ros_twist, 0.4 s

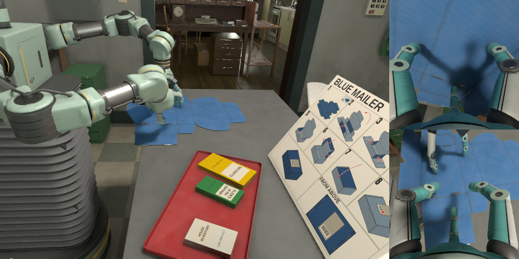R 566 -136 926, 12 77 -62, 81 -44 -39, 65, tips 0 -41 147, 35 21 147, -35 20 147. L 558 52 864, 0 0 -100, -51 -86 0, 135, tips 0 76 147, 66 -38 147, -65 -38 147. Base. Camera 582 -1014 1308, 9 88 -47, 100 -8 4

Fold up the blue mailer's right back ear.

right_twist: {linear: {x: 0.156, y: -0.087, z: -0.015}, angular: {x: 0.15, y: -0.04, z: -0.18}}
right_gripper: {position: 0.066}
right_thumb: {thumb_x: 0.000, thumb_y: 0.000, thumb_z: 0.000}
right_index: {index_x: 0.000, index_y: 0.000, index_z: 0.000}
right_middle: {middle_x: 0.000, middle_y: 0.000, middle_z: 0.000}
left_twist: {linear: {x: -0.064, y: 0.004, z: -0.042}, angular: {x: 0.00, y: -0.04, z: 0.00}}
left_gripper: {position: 0.137}
left_thumb: {thumb_x: 0.000, thumb_y: 0.005, thumb_z: -0.002}
left_index: {index_x: 0.002, index_y: -0.004, index_z: -0.001}
left_middle: {middle_x: -0.005, middle_y: -0.002, middle_z: 0.000}
cmd_vel: {linear: {x: 0.000, y: 0.000}, angular: {z: 0.000}}
